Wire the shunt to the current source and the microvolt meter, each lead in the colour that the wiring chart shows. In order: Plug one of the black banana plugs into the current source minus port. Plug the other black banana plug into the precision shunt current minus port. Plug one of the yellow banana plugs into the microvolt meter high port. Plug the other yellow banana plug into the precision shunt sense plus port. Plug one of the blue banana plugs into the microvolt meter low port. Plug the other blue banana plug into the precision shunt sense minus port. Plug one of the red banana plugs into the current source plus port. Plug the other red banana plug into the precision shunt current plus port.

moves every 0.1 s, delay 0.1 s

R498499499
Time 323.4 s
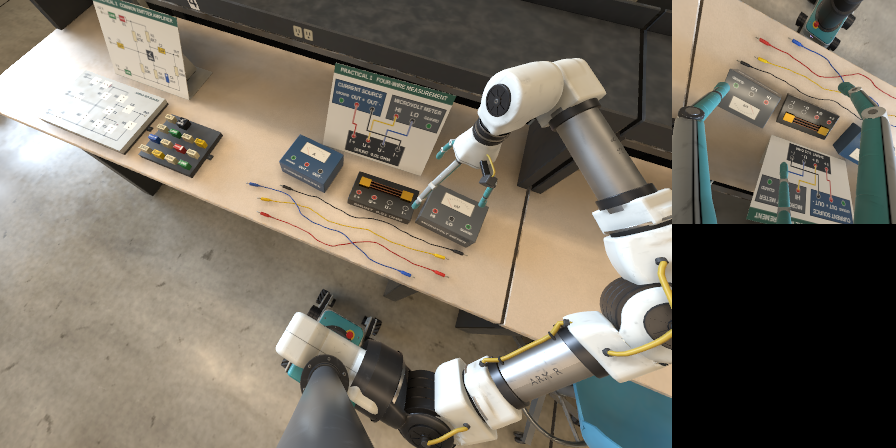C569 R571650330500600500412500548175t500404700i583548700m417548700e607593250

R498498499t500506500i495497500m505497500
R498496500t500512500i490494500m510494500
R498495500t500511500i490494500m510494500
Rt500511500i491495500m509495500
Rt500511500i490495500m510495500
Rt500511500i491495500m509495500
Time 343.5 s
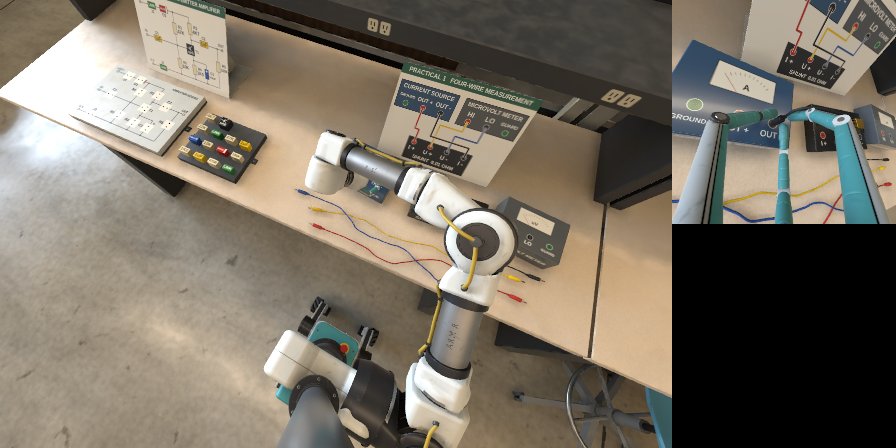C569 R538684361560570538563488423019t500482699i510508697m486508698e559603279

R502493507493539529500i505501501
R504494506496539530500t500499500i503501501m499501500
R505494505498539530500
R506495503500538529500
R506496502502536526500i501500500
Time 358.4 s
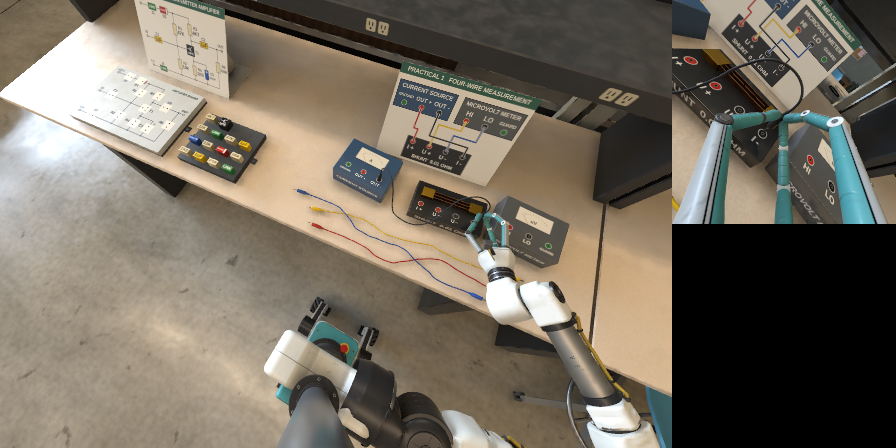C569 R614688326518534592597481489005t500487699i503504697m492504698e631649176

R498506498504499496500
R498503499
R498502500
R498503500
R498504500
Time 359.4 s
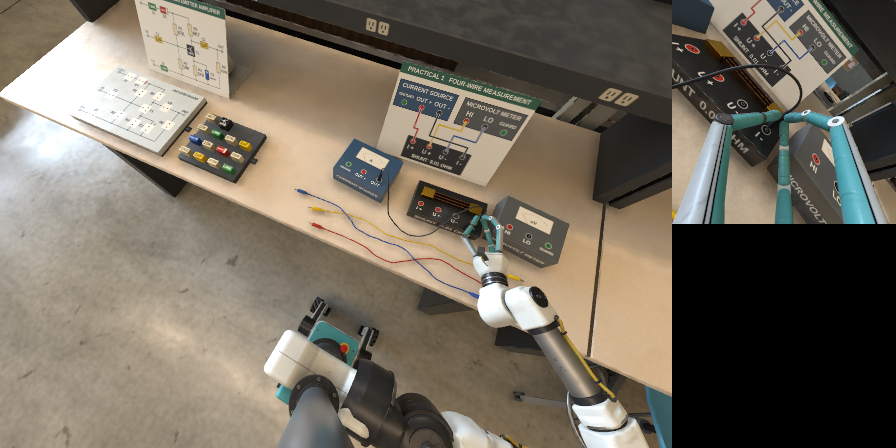C569 R614692326518528594597476489005t500488699i504505697m493504698e632652176

Rt500521492i492482493m512483492
hold
Ri492481493
R499504500
R499507500
R499509499
R499511499i493481493m510483493
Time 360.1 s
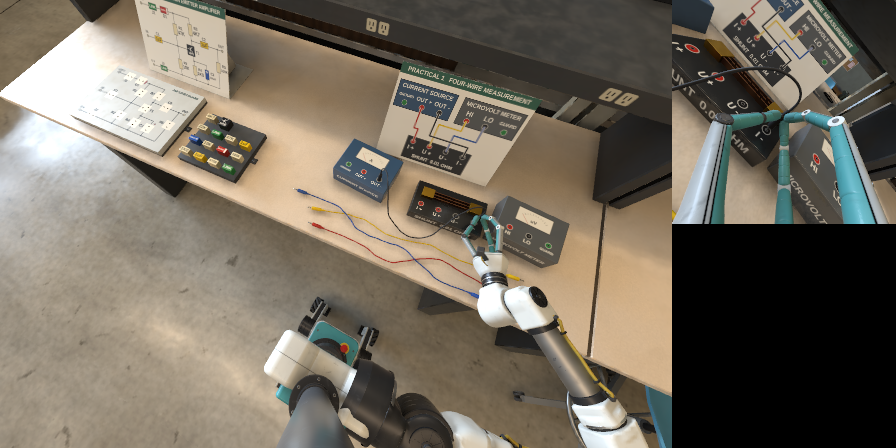C569 R614692326518528594597476489005t500488698i504505697m494504698e632652176

R499509500
R499509500499500500500
R500506501t500511497i495491497m504492497
R500502500t500499500i499500500m499500500
R500500501t500498500i499500500m498500500
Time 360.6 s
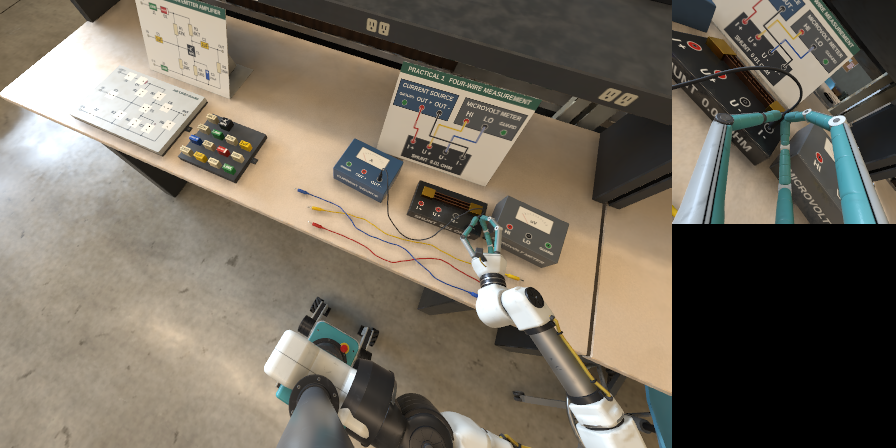C569 R614694326518527595597476489005t500489698i506505697m495505698e632652177

Rt500498500i499500499m497500500
R500497502497500501500t500498500i500499499m496501500
R500495502491498503500t500498500i501500499
R500493503485497506500t500495501i507502501m493503501
R501491504481495508500t500494501i510503502m493503501
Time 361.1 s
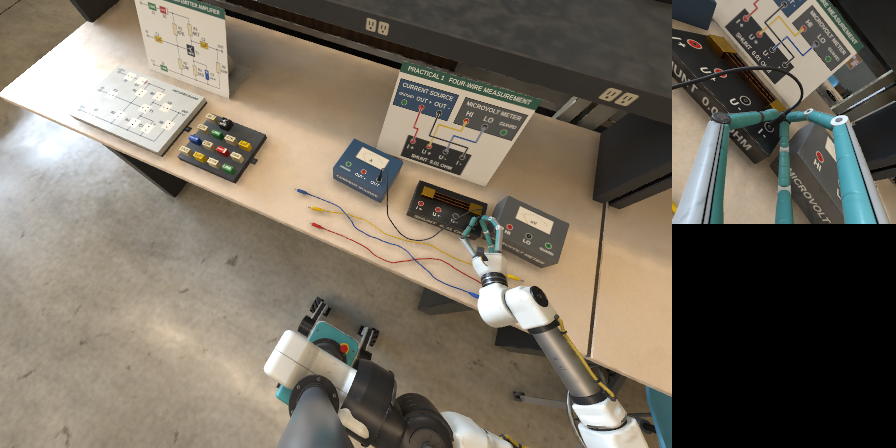C569 R614694326517530594597477489011t500485698i507507697m492506698e632652176

R500489505477495509500
R501488505472494510500t500499500i503501501m497502501e505478527
R499488507467493510500t500502500
R498488507463493509500
R497489508462494507500
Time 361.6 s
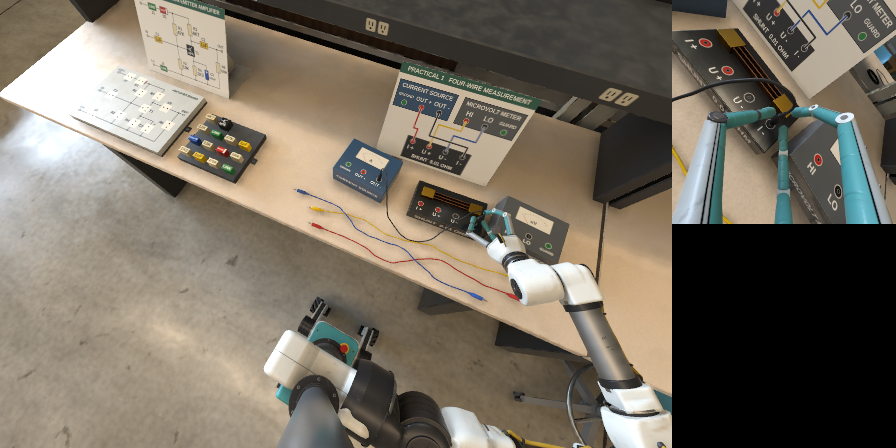C569 R615693327505564577599489503027t500479699i517510699m483508699e633644185

R497489508461495505500m500503500
R496491508462496502500m500501500
R495492508464497500500e482468579
R495493507468498497500t500503500i498499500m502498500
R496494506473499496500t500503499i496498499m504497499
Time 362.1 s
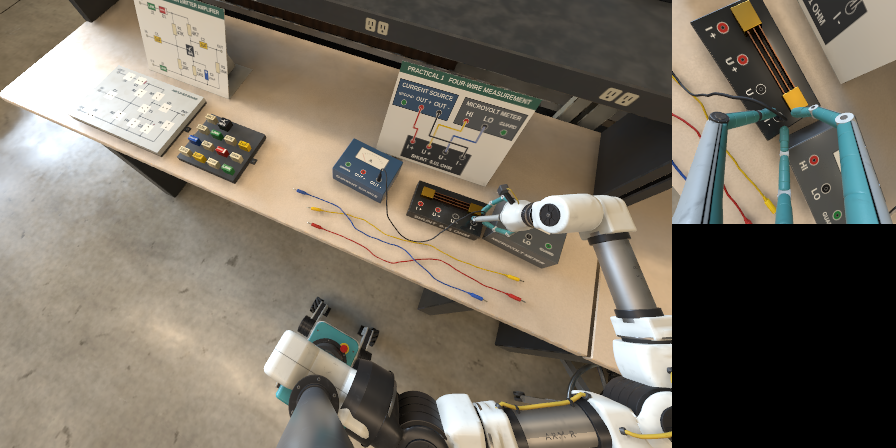C569 R614692327496593536599500513026t500481699i517510699m483510699e630630216

R496495505480499496500t500509497i489494496m511493496
R497497502488500497500t500504501i497498501m503498501
Rt500501502i500500502m501499502
R500499499498500499500t500501501i500500502m501500502
Rt500505500i497498500m504498500
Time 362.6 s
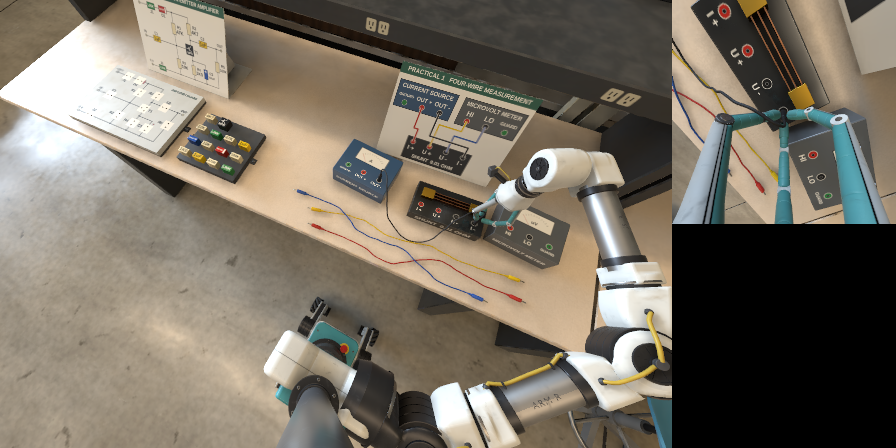C569 R613690326499600504599500514013t500487700i511506699m489506699e623623234

Rt500505500i496498500m505497500
Rt500505500i496498500m504497500
Rt500499500i496498500m500499500
Rt500507497i493495497m509494496
Rt500511496i489493495m513492494
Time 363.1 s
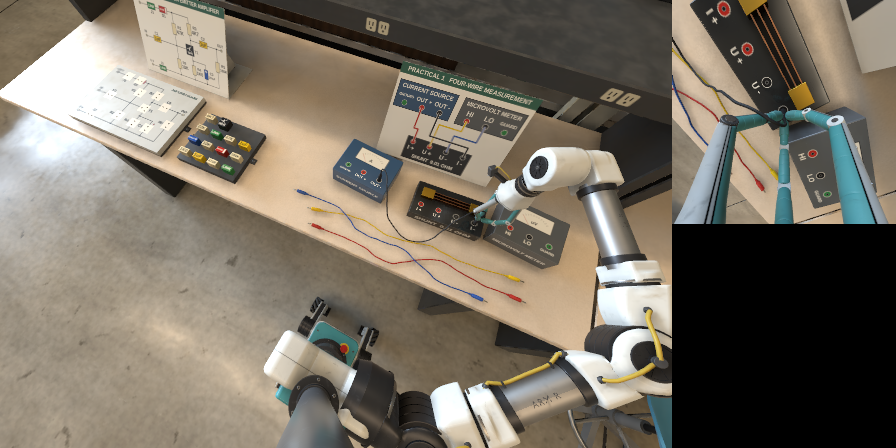C569 R613690326499600503599500514005t500491700i507505700m492505700e623623235

Rt500512496i488493495m514492494
R498502500t500512496i487493494m515491494
R498505500t500513495i486492493m516490493
R498507500t500514495i485491493m517490492
R499510499t500515495i484490493m518489492
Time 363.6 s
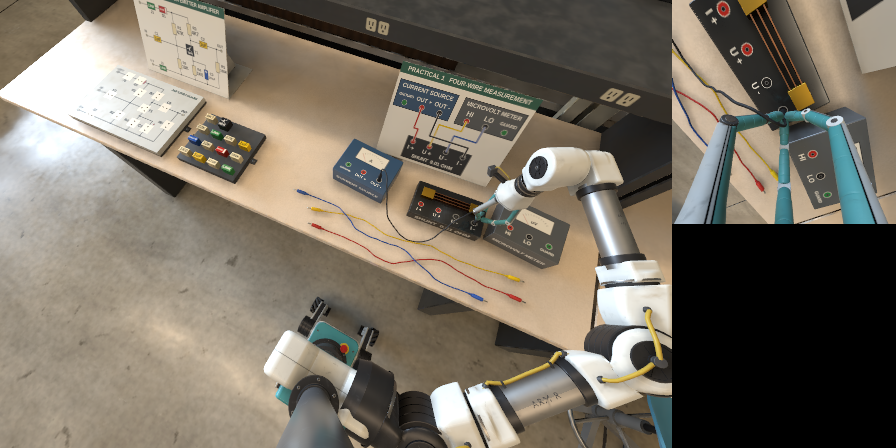C569 R613690327499600503599500514002t500493699i506504699m494504699e623623235

R499512499t500515494i482489492m519488491
R500513499t500516494i481488491m521487491
R499512500t500517493i479487490m522486490
Rt500518493i478487489m523485489
R499508500t500519493i477486489m524485488
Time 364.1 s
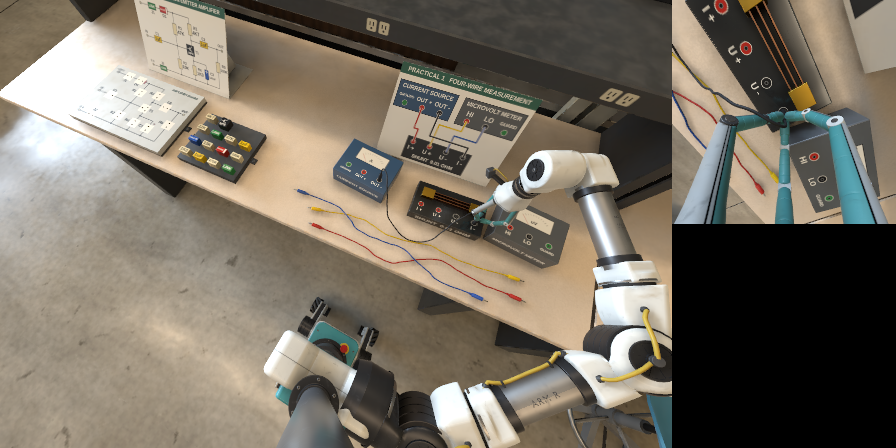C569 R614692327499600504599500514002t500493699i506504699m494505699e624624236

Rt500520492i476485488m526484487
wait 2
R499505500
R499501500
R499498500
R499496500
hold
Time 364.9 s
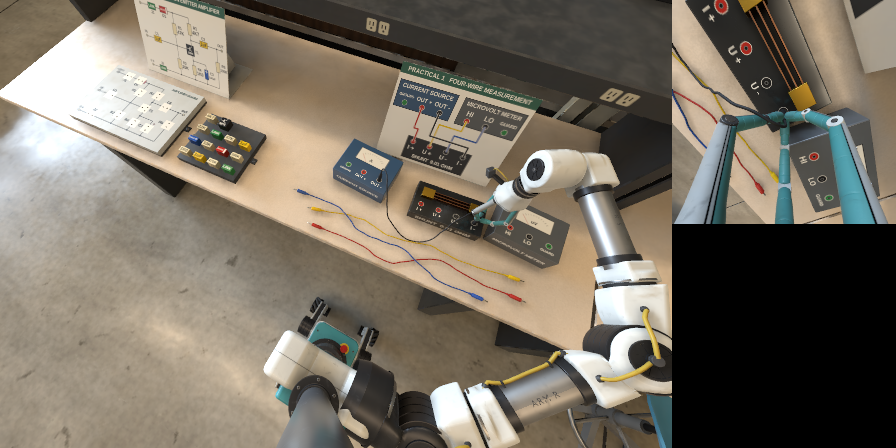C569 R613692327499600503599500514002t500493699i506504699m494505699e623624236

hold
hold
Rt500518493i479487489m523485488
Rt500508497i489493495m512492495
Rt500499500i500499499m500499499
Rt500496500i503501500m497501500
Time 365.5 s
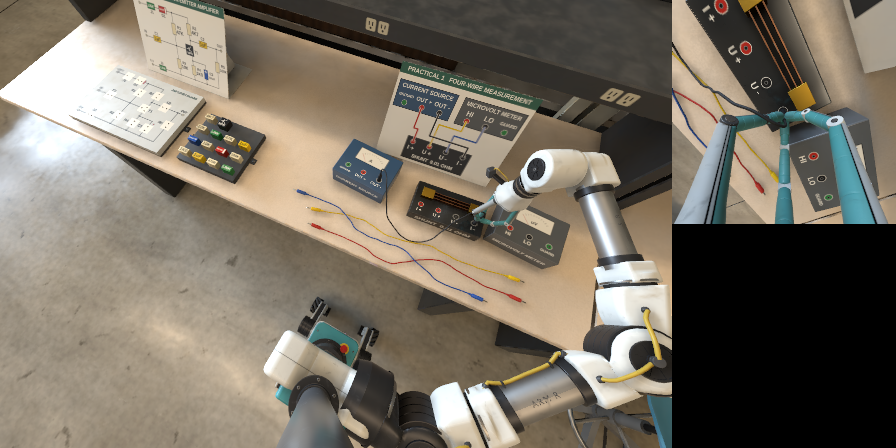C569 R613692326499600503599500514002t500493699i506504699m494505699e623624235

R498497500t500496501i503501501m497501500
Ri503501501m497501500
R499493499t500494500i506503500m494503500
R499485498t500491500i508505500m492504500
R500472495
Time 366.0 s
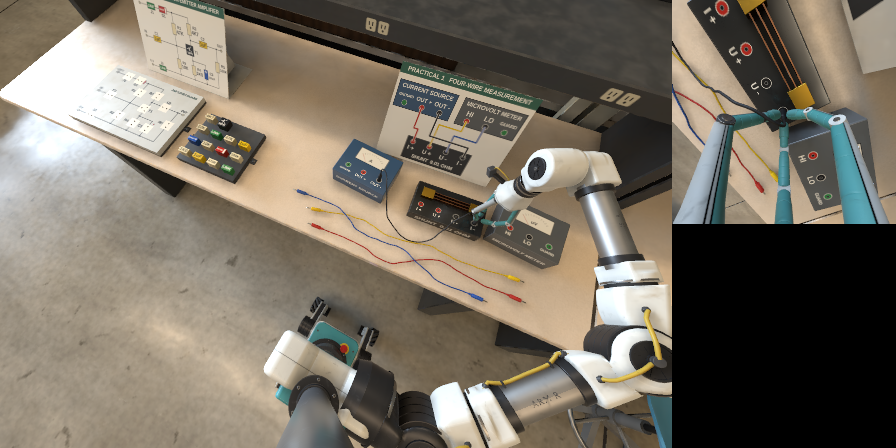C569 R613691326499600503599500514014t500487700i511506700m489507699e623623235

R501461491m497502500e497486495
R507456480499496498500e499483485
R513456466498489496500e502482475
R518466453495479493500
R522479447492470490500
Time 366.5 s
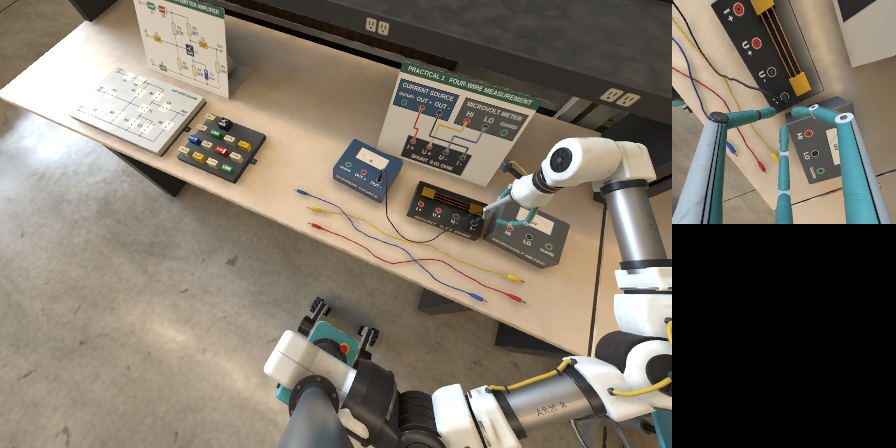C569 R616677321501600503598498519028t500479700i517510700m483510699e623617230

R523493448489464489500
R523501452487461488500
R522508457485460489500
R521515461484460490500
R520528465483463491500e506508482
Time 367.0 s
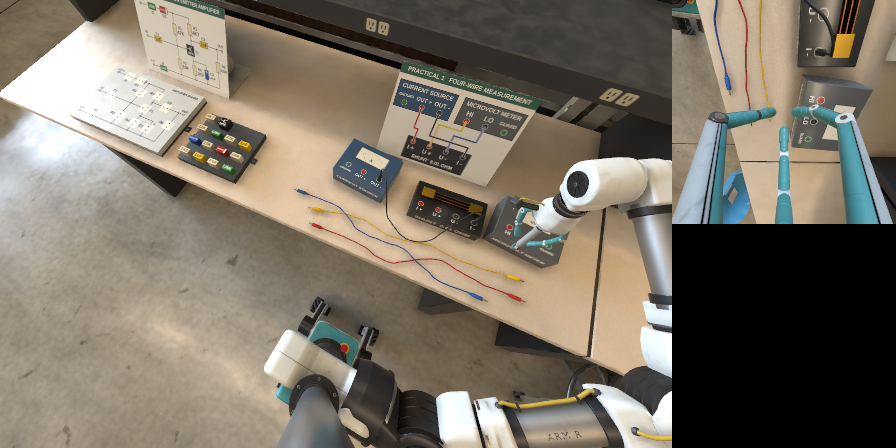C569 R627673300518598493576491565028t500479700i517510700m483510699e626616217

R519542471483466492500
R516550477486473494500
R512553485491483497500
R507546491495492499500
R503538495
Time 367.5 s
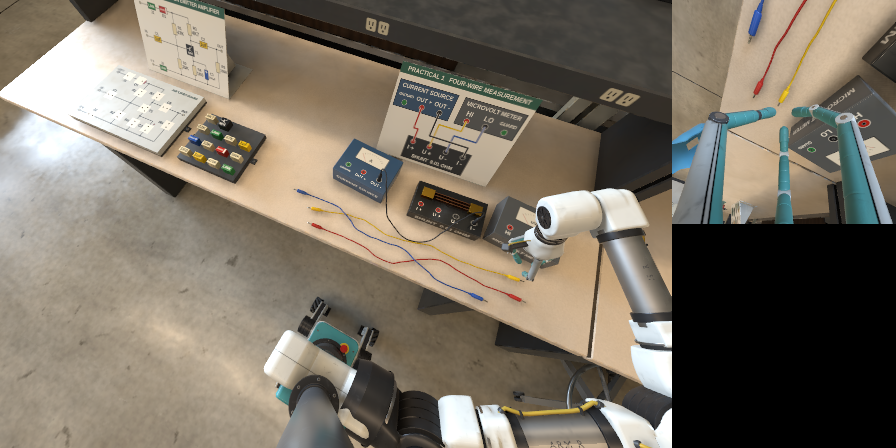C569 R636689287533593484538502592028t500479700i517510700m483510699e629621211

R501524498
R499512499
hold
hold
hold
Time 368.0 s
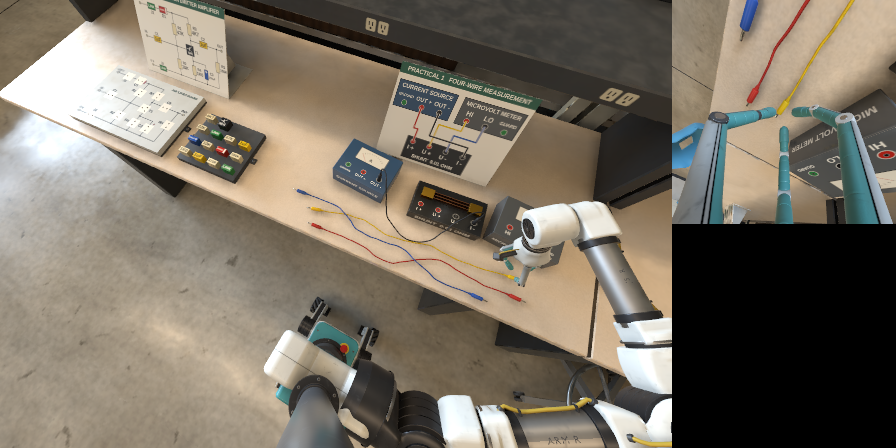C569 R637700286533593483536504593028t500479700i517510700m483510699e630626211

R499506500
R499514499
R499520499
R499521499
R498518499
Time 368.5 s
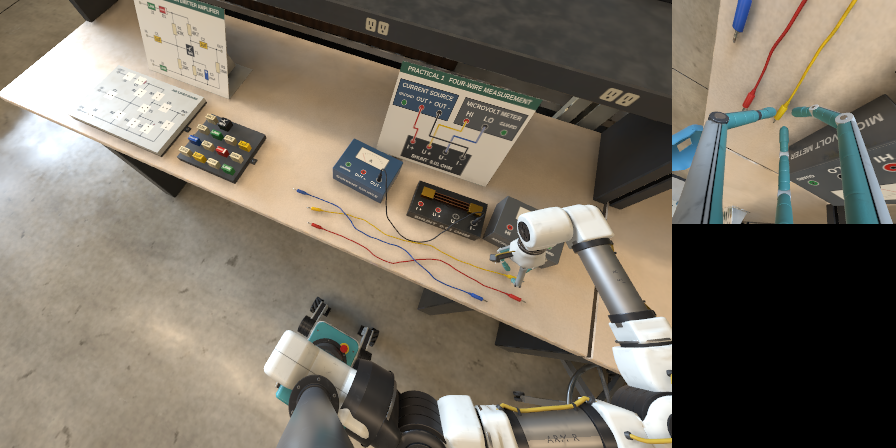C569 R637705286533593483536504593028t500479700i517510700m483510699e630627211

R498514500t500504500i497498500m502499500e501505502
Rt500506500i495497500m504497500e500500500
R499505499500500499500t500506500m504497500
Rt500506500i500498502m504498500
R500502498t500506500i500499502m504498500
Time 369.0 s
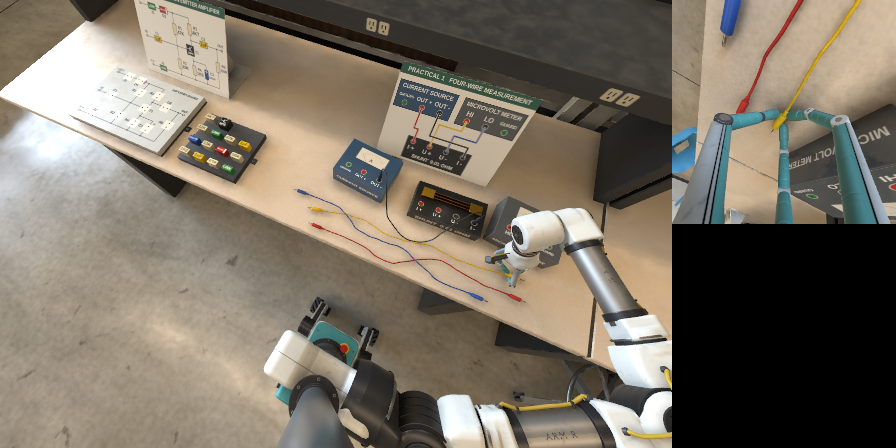C569 R637709286534593484536503593014t500486700i508506697m487507699e631628212

Rt500501499i505501502m504498500
Rt500504499i502499501m502499499
Rt500511496i493494497m510493495
Rt500519493i484489493m519488491
Rt500523491i478485490m523484489
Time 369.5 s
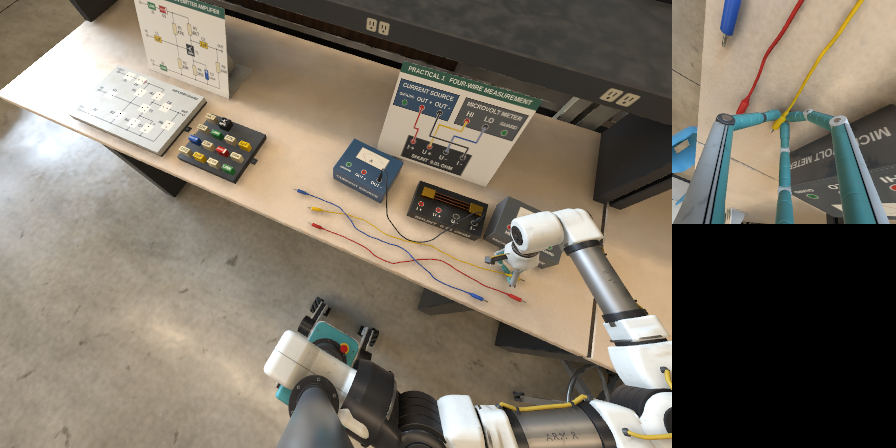C569 R638710286534593484536503593008t500488699i506506697m492507698e631628211

Ri481484490m517484491
Rt500521492
Rm516484492
hold
Ri483483491m515483492
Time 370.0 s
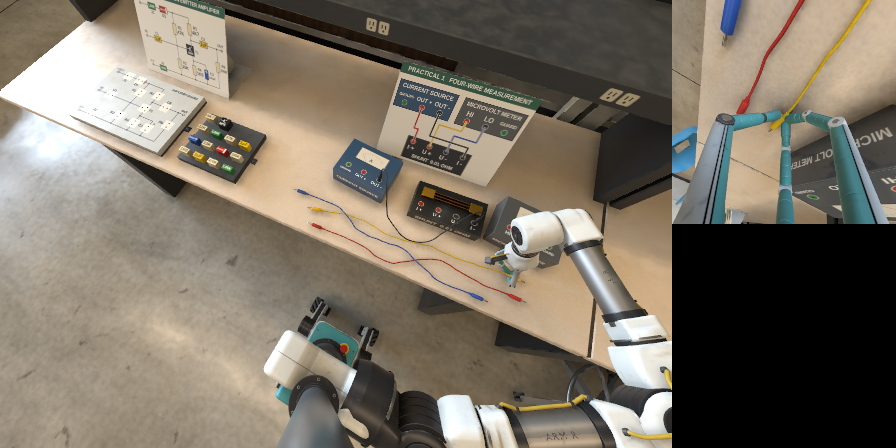C569 R638710286534593483536503593005t500489699i503506697m494507698e631628211

hold
hold
R499492498i484483490m515483491
R497481497
R494465496503499499500t500518493i489484492m511485493
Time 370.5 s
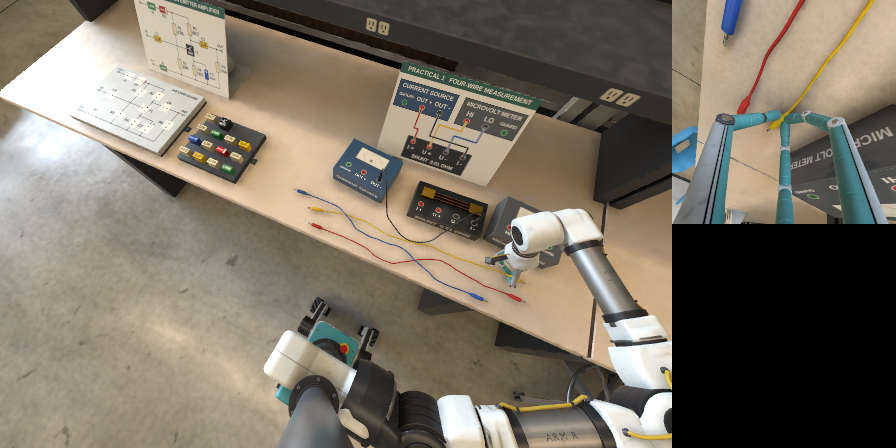C569 R638709285534593483536504593005t500488699i503505697m494506698e631628211

R489452495507497497500t500515495i493487495m507487496
R484441496516493494500
R481436499524489490500t500518494i493487495m507488496
R480438504532486487500t500519493i494487495
R482447509536486486500
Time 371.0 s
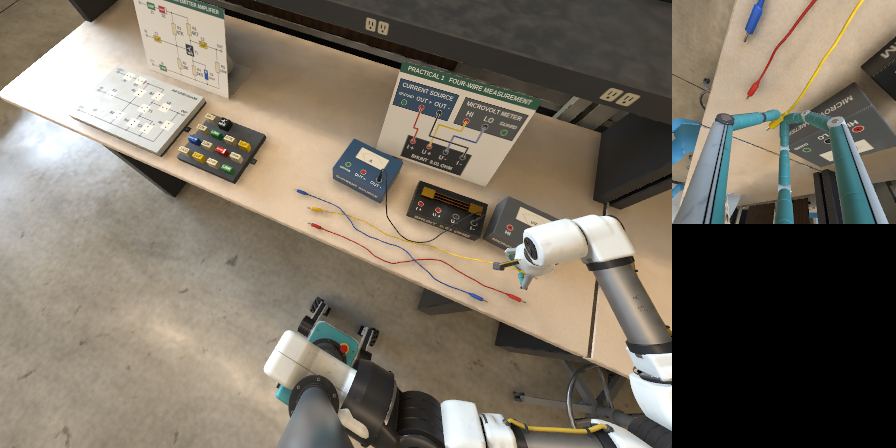C569 R634690285540592501529487595005t500487700i503504697m493505698e630625200

R486460514539492489500e498522444
R491470516540501495500t500520492i493486494m507487495e498527452
R494479517540509503500t500519493i494486495m506488496
R497485517540515509500t500518494
R499490516538517515500m505488496
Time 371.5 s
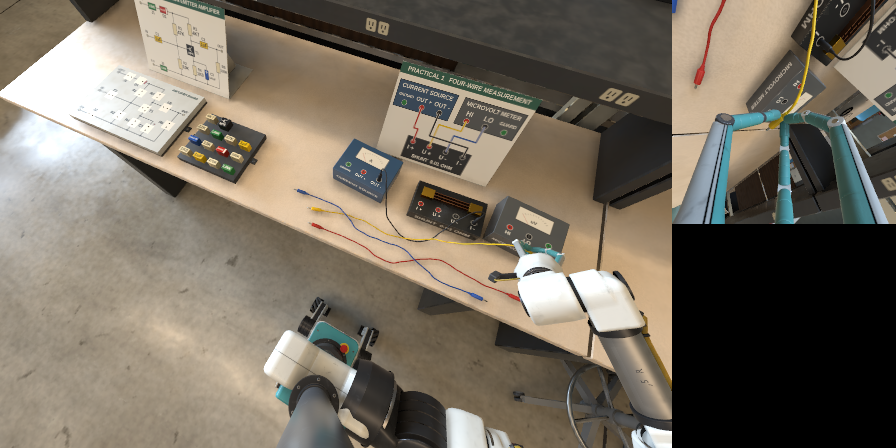C569 R630672295550571550519435574005t500487699i503504697m493505698e630633179

R501492516537518518500
R502494515536517522500
R503497515535517524500t500519493i495486496
R503499515534516526500
R503501516533515527500
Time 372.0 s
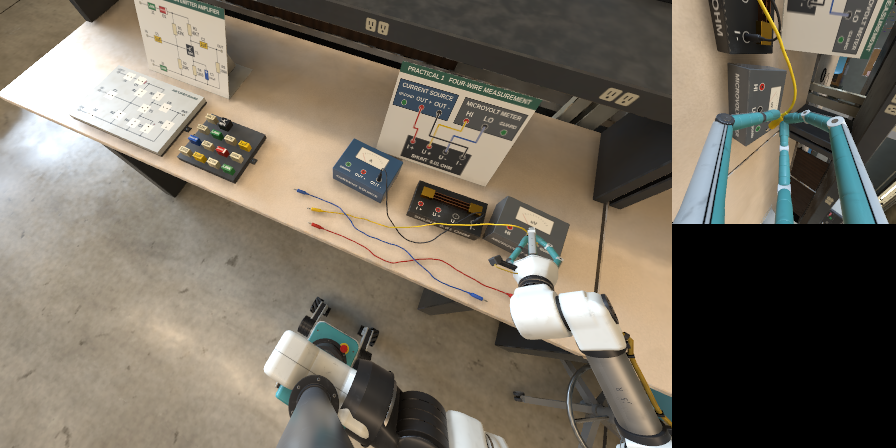C569 R631668304550549571556419517005t500487700i503504697m493505698e629641172

R504503517532514529500
R505505517531514530500m504488496
R506508517528515532500e501503502
R506512518524515532500e502498509
R506517519519513529500e503496512
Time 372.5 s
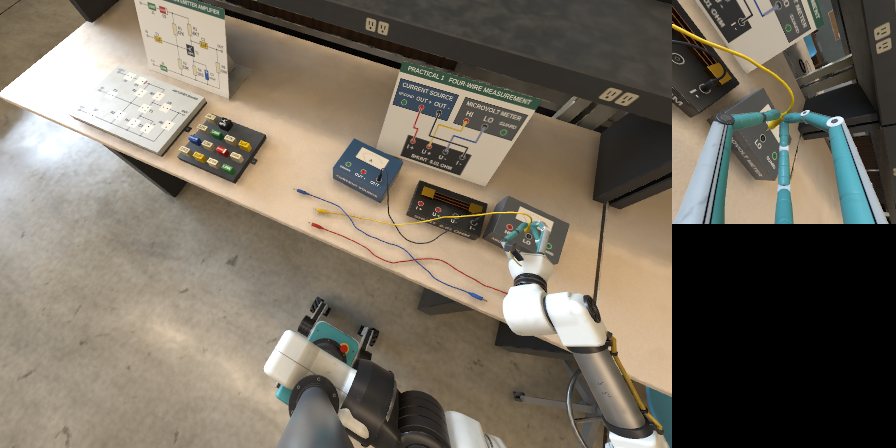C569 R633670312548537580584454471005t500487700i503504697m492504698e629645170

R506522518514510523500
R506523515509506515500
R504521511
R501514506
hold
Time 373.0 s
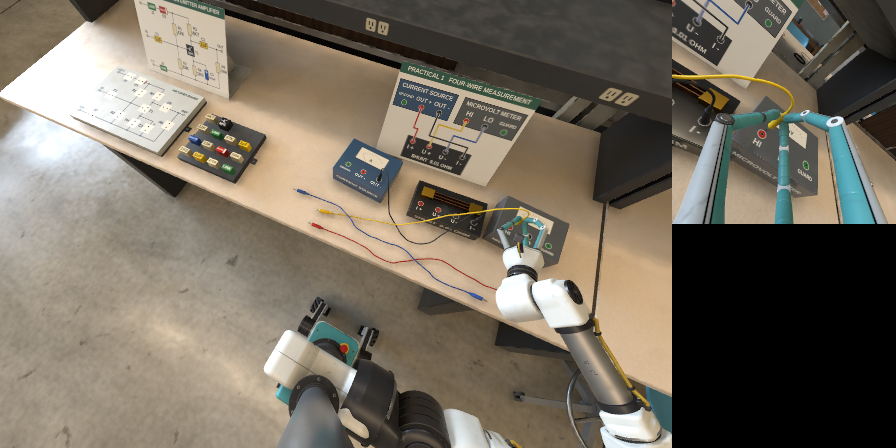C569 R636678319547536580588483456005t500487700i503504697m492504698e631644176

hold
hold
R499503499501500498500
R498506498502500497500
R498507498
R498505499502500499500
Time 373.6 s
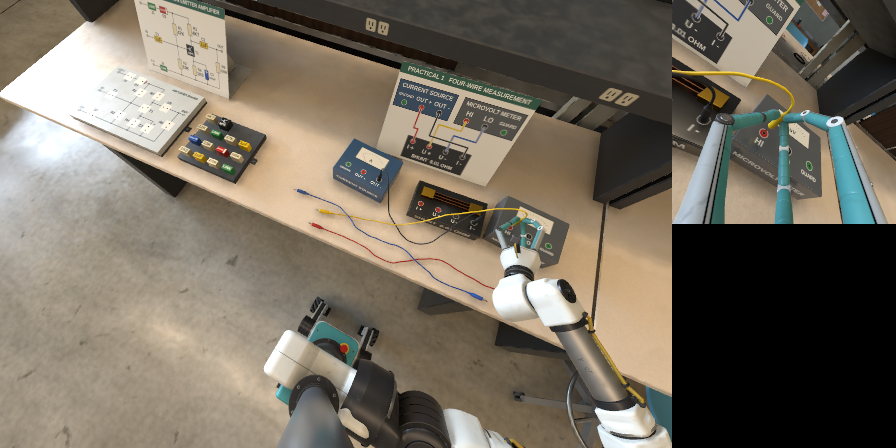C569 R636681319548535581588482456005t500487700i503504697m492504698e631644177

R498504499
R498504500
R499505499
R499505500
hold
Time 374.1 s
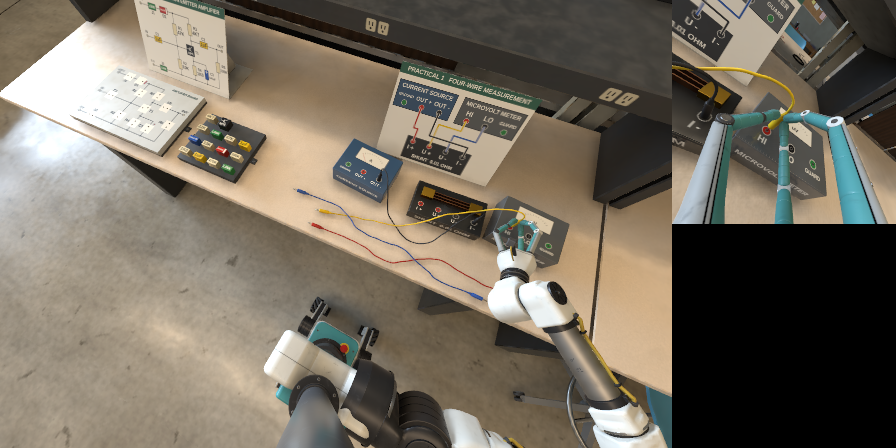C569 R636683319548533581588482455005t500487700i503504697m493505698e631645177

R498502500i494485494m505487496
Rt501522492i492484493m507486495
Rt501523491i489482492m510484494
Rt501524490i488481491m511483493
Rm510483493
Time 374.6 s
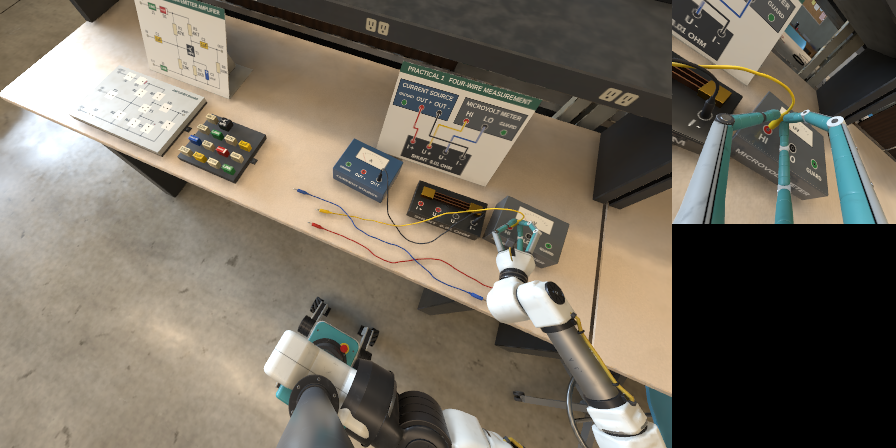C569 R636684319548532581588482455005t500487700i503504697m493505698e631646177

R499503500
R499506500
R499508500
R499509500
R498507499t501524491i490481492m508483494
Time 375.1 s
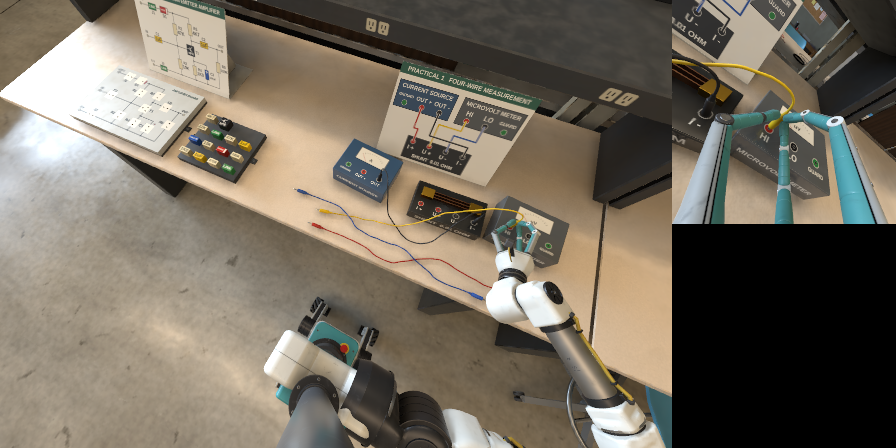C569 R637685319548533581588482455004t500487699i503503696m493504698e632646177

R498507499499500500500
R499504500t500512496i494491496m504492497
R499500500t500500499i499500500m499500500
R499498500t500499500i500501500
Rt500499500i501500500m498501500
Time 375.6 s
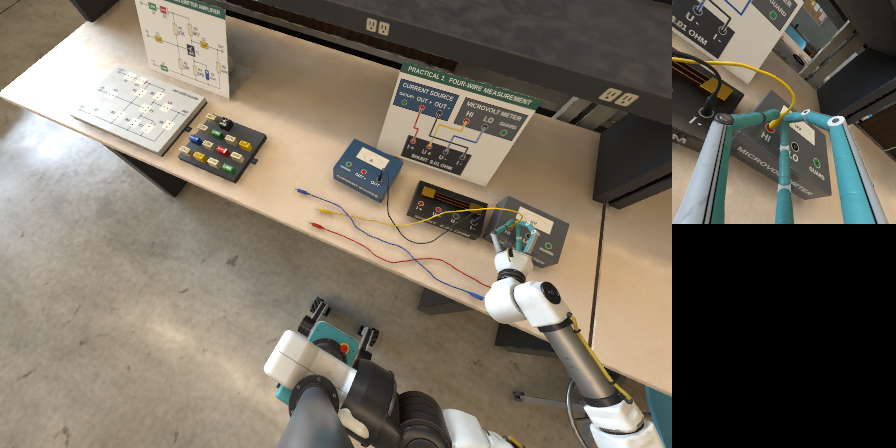C569 R637686319548532582588482455005t500487699i504504697m494505698e632646177

R500496500497499502500t500498500i501500499m497501500
R501495501491497506500t500498500i502500500m497501500
R502492502484495511500t500495500i509503501m494503501
R503489503478493516500i510504502m494503501
R503488505473491519500t500498500m495502501e501478520
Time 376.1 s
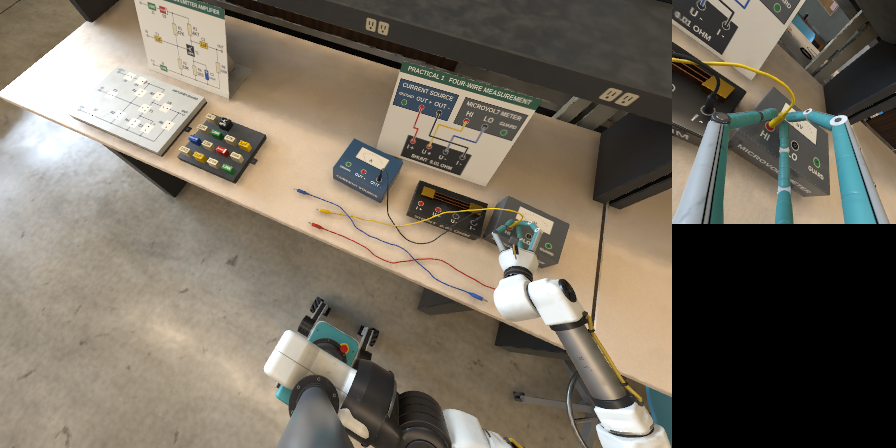C569 R637686319544543579590483459015t500482699i508506697m489507698e631645177

R503487507468490520500t500501500i503501501m497501501e503471536
R502487508464489520500i502500501e502463553
R500488509461489519500e500464569
R499490510460490517500e494463580
R498491510462491513500e488468588
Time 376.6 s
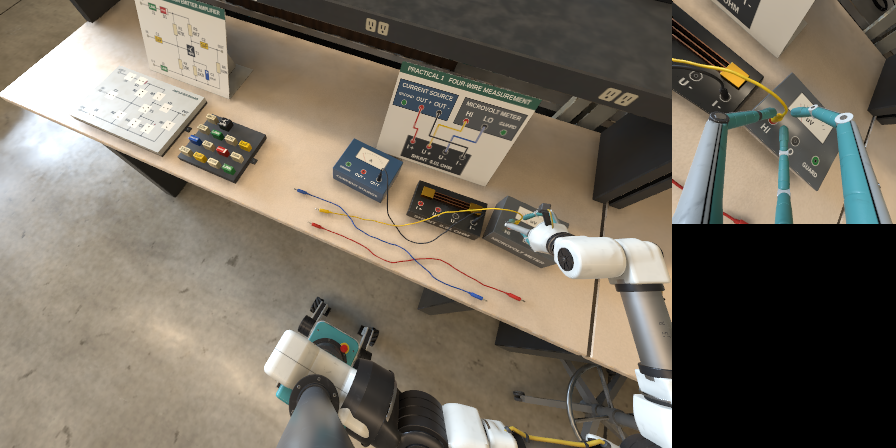C569 R638685320518583552597494477026t500481699i517509699m484509700e632632194

R498493509465492509500t500501500i499500500m501499500
R498494508471494506500t500506499i493496498m508496498
R498495505479496504500t500501500i499500500m502499500
R498496502488498501500t500504500i497498500m504498500
R499498500495499500500t500503501i498499501m503498501
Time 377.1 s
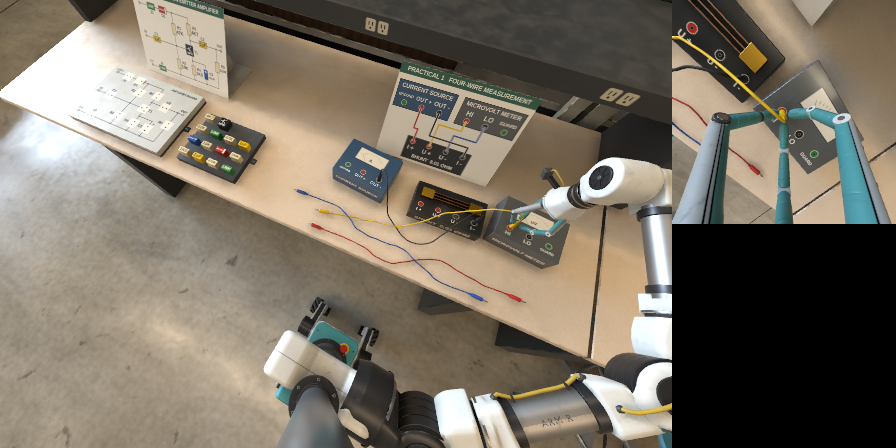C569 R636683320500600508599500489017t500484699i513507698m488507699e625621225

Rt500504500
Rt500505500i496498500m504498500
Rt500505500i496498500m505497500
Rt500505500i496498500
Rt500500499i496498500m500500499
